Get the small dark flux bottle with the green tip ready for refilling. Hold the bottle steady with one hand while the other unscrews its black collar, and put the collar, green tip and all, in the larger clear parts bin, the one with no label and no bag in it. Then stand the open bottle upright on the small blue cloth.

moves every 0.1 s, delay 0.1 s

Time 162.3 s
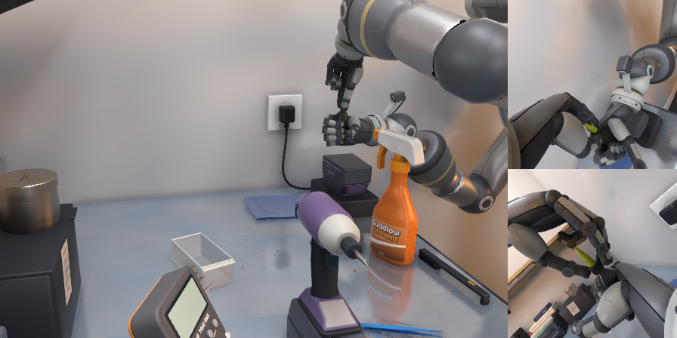C517 R537547478456497411411491545015t513503604i517532558m505530557r493527554l482527552e635600531 L545538490487599500482498402013t510472602i516444607m504449604r492466553l482467548e564508394

L500500500493551500500m501501500
L501499500493551500500e481491536
L500499500493551500500
L499501500493550500500m500502499
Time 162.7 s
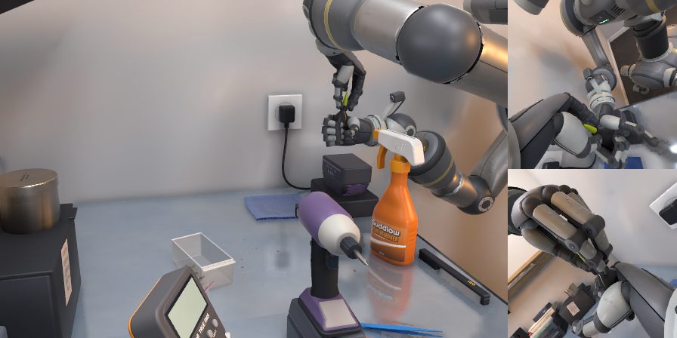C517 R537547478455497411411491545015t513504604i517532558m505530557r493527554l482527552e635600531 L545537490486599500419489443014t510472602i516444607m505448605r492466553l482467548e556504407

L499501501495535500500
L500500500498514500500
Lt499498500
hold
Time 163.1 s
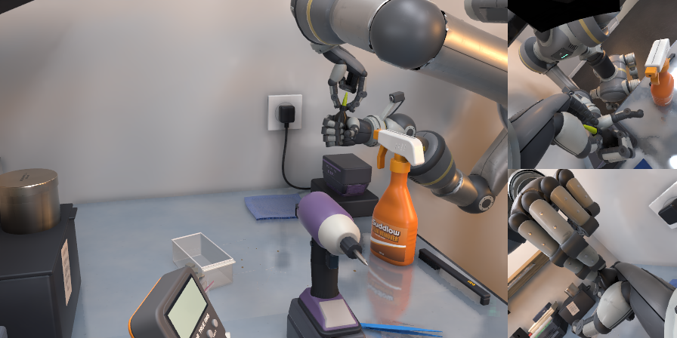C517 R537548478455497411411491545015t513504604i517532558m505530557r493527554l482527552e635600531 L545538490487599500401487491014t511473603i516444607m505449604r492466553l482467548e551501419

L500500501500500500500t499497499m500502499
Lt500502500i501496499m500496500r500500501
Lt501507501i501493499m500491500l500500501
L500500500t502509502i503495499m500489501
